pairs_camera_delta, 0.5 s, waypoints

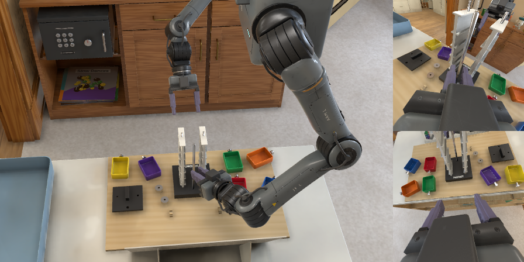R -37 -72 1874, 10 99 2, -99 10 -12, 74. L 5 135 1691, -53 -29 79, 82 -40 41, 17. Base. Camera 1449, 1 -70 -72

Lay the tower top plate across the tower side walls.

R: position x=-1 y=+0 z=+0 | L: position x=-49 y=+30 z=-60 rotation rx=-27.2 ry=+18.6 rz=-0.9 | base forward=+0 left=+0 turn_left=+0.0
